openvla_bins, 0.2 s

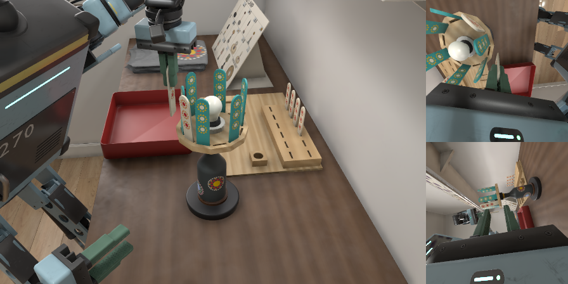R -143 157 564, 61 -48 63, 1 80 60, 30. L -91 -133 763, 1 79 62, -96 -16 22, 3. Base. Camera 695, -1 -79 -61

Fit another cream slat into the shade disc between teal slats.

128 128 128 128 128 128 69 139 135 124 128 128 128 1 128 128 128
